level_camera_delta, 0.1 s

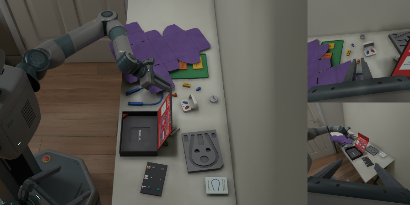R -315 1213 592, 52 52 68, 76 8 -64, 128. L 14 1454 1176, 68 73 6, 9 0 -100, 18. Base. Camera 1531, -3 80 60, 100 4 0

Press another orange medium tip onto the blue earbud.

R500500500500500500500 L455449474500502499500 B500500500
